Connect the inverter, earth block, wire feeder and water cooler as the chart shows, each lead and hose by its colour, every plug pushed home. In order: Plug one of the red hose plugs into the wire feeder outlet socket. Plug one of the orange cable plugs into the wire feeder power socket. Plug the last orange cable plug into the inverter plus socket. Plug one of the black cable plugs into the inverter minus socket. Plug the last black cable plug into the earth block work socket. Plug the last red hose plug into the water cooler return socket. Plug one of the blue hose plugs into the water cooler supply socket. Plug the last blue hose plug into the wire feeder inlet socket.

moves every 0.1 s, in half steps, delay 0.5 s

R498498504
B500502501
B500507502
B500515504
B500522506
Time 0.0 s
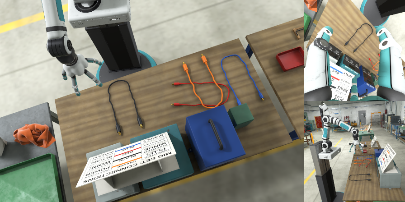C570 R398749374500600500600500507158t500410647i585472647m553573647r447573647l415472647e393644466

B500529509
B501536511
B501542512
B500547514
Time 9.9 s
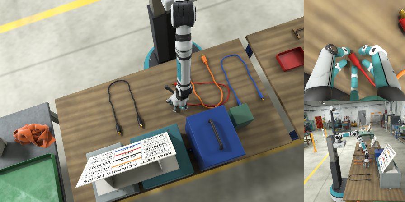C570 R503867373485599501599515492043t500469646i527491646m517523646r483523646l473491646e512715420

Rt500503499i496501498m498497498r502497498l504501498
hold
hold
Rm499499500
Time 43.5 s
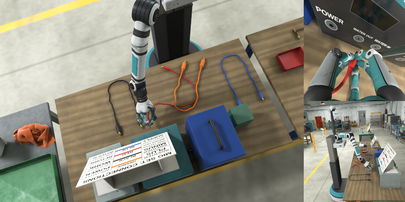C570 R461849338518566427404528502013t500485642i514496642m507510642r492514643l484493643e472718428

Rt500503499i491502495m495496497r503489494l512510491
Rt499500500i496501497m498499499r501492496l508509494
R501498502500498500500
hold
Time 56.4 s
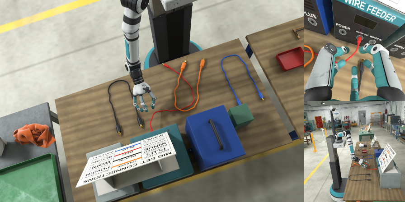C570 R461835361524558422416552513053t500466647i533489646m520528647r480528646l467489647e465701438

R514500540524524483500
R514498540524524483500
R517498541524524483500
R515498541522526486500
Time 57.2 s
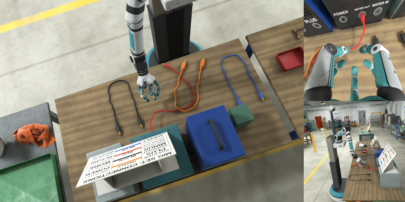C570 R466836378519577439445560558053t500466647i533489646m520528647r480528646l467489647e470689441

R516498543522528490500
R517500543523530492500
R517500541521530493500
R516500543521530494500
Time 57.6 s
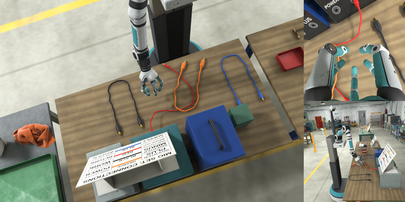C570 R469836387515585449465553577053t500466647i533489646m520528647r480528646l467489647e474684442

R516500545521532494500
R516498543520532497500
R516500545521532499500
R516500545521532499500
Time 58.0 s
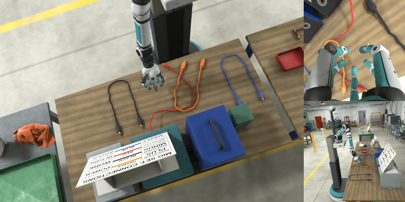C570 R473836396511591461488541590053t500466647i533489646m520528647r480528646l467489647e477680443

R519500546520532501500
R517500547520532503500
R519502546518530504500
R515502541517528505500
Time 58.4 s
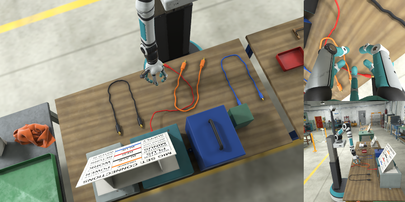C570 R475837406506596473511526596053t500466647i533489646m520528647r480528646l467489647e482677443

R516502543517528507500
R517500547518530508500
R520502550517530511500
R521502552516530515500
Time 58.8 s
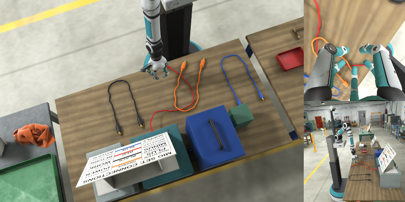C570 R479837416500599487534513593053t500466647i533489646m520528647r480528646l467489647e487675442

R520504555517530517500
R521506552516530520500
R522514549514528522500
R524524542513524525500
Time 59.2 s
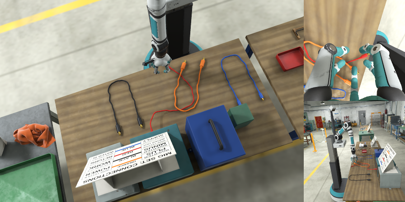C570 R482837425493600500554504584053t500466647i533489646m520528647r480528646l467489647e492674441

R520536525511520524500
R515546501507514519500
R509540488502508512500
hold
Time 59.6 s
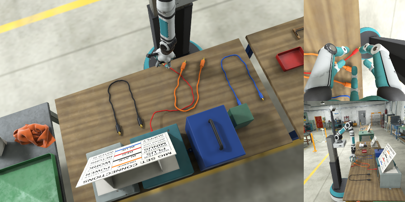C570 R486839437481597514571504570053t500466647i533489646m520528647r480528646l467489647e501677437

R498502501
hold
hold
hold
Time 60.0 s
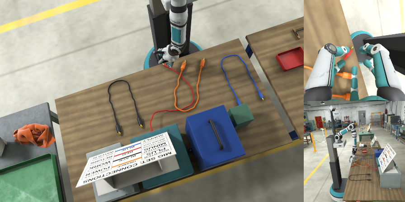C570 R490847440468592524578511561053t500466647i533489646m520528647r480528646l467489647e510689429

hold
R498500501
hold
R498500501
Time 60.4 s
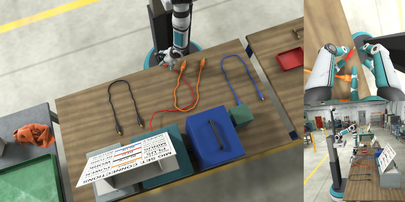C570 R490848440467591524579512561053t500466647i533489646m520528647r480528646l467489647e510689428

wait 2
R496518506
R491536510
R490546512
R490546514
R490542512
R489536510
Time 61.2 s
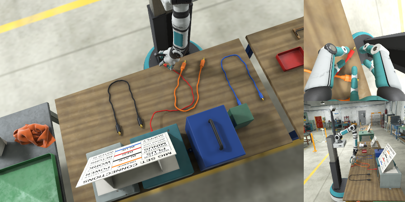C570 R490849439467591524579512561053t500466647i533489646m520528647r480528646l467489647e510691428

R490528508
R494522506
R498514505
R499510503500498500500
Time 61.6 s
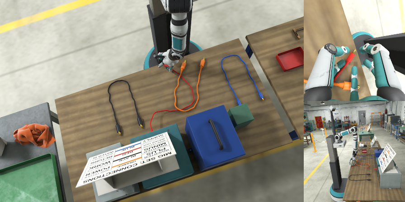C570 R487859442467591524579512561053t500466647i533489646m520528647r480528646l467489647e507701423

hold
hold
Rr498501501
Rr497501502l497501502
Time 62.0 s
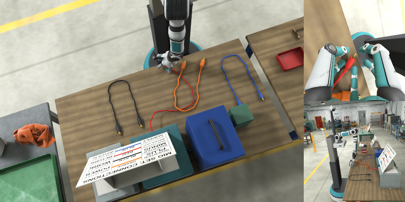C570 R486865443467591524579512561053t500466647i533489646m520528647r480528646l467489646e506706422

R497502503501500502500t500502500i499501500m499498500r498500502l498501502
R497504503t500505500i495502500m497495500r501497501l502502501
Rt500508500i492503500m495493500r503494501l506502501
Rt500510500i490503500m494491500r504492501l508503501
Rt500505500i495502500m496495500r501497501l503502501
Rt500504500i495502500m497496500r499500501
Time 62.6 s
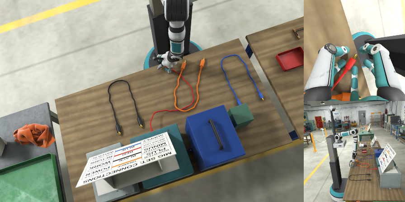C570 R486865443467592523578512561052t500466647i533489646m520528647r482527646l469489646e506706422

Rt500501499i497501498m498497498r501497498l502502498
Rt500505497i492502496m495493495r504492496l508504496
Rt500508495i488504493m492490492r507488493l513506493
R501500502
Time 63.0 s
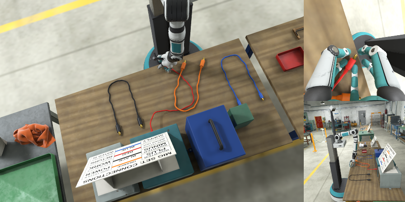C570 R486866443467591524578512561035t500475647i525492647m516521647r486521646l476491646e506707422

R501500502t500506498i493502497m495494497r505489495l510506495
Rm498497499l507507496
Rt500501500i497501499
hold
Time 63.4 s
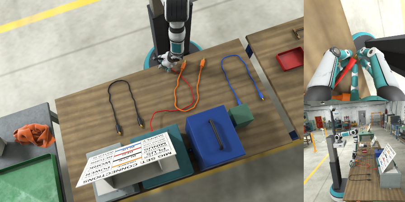C570 R486866443467591524578512561026t500479645i519494644m511515644r488520645l479491645e506707421

R499498503i498501499m499499499r501491496l506507496
R498486501t500499500i499501499m499499500r501492496l505507497
R496472499
R479468488500494500500
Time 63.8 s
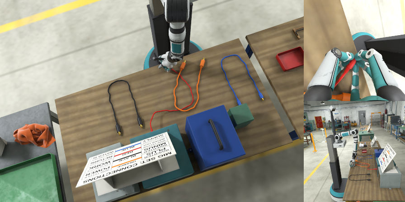C570 R486866443467591524578513561015t500485642i513495641m508510641r492517644l484490643e506708421

R460472478500486500500t500501500i498501499m498498499r502491496l507507496
R440482464500476500500i497501499r502490496
R428490454500470500500
R420496448500468500500r501491496
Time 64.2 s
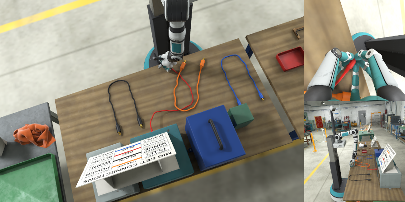C570 R485863443467591524578513561016t500484642i513495641m508510641r492517644l483490644e506705422

R417498447498466501500t500499500i499501499m499500499r500492496l506507496
R420500450498468501500t500498501i501501500m500501500r500494497l504506497
R429502456498470501500t500497501i502500501m501502501r499495498l503506498
R441510462500476500500t500499501i501500501m501501501r499494498l504506498
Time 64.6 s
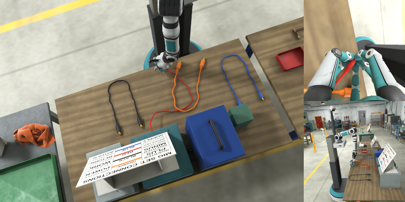C570 R474860435463591518567512573015t500485642i513495641m507510641r493517644l483490644e497701425

R455516469500482500500t500501499i498501499m499499499r501492496l506507496
R472524482498490501500t500502499i497501498m498497498r502491496l507507496
R490526495r501491496l506507496
R498516501m499498499
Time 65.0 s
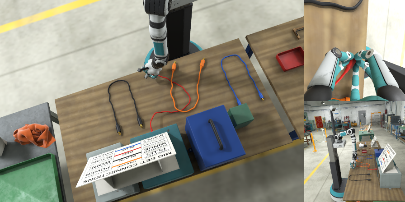C570 R457860424460591509548512587017t500483643i513495642m508511641r493517644l483490644e485701428

Rm499498499l506507496
hold
hold
hold
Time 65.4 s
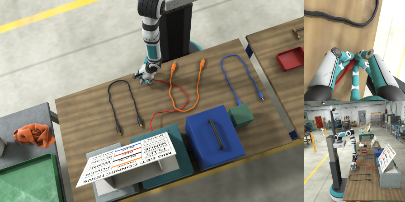C570 R450865419460591506541512591015t500484642i513495641m508510641r493517644l484490644e480707427

hold
R503498503
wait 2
Ri498501499
hold
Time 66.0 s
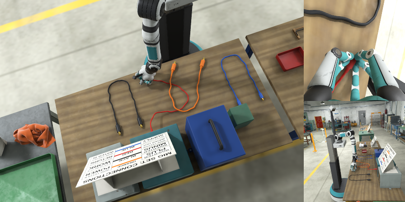C570 R450866419460591505541513591015t500484642i513495641m508510641r493517643l484490644e480707427

Rm499499499r502492496l506506496
Rt500496501i503500501m502503501r499496498l502504498
Rt500489504i511497504m507510504r493504502l493501502
R501496502t500484504i517495505m511515505r489509503l487499503
Rt500487503i515495504m510514504r489510503l486499503
Rr490507502l488500501
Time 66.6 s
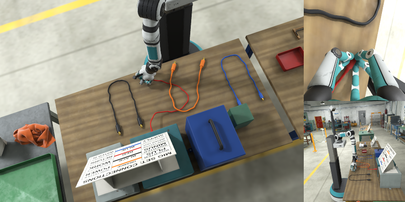C570 R450866419460591505541513591015t500484642i513495641m508510641r493517643l484490644e480707427

Rr496503501l495501501
hold
Rr498501501l498501501
hold
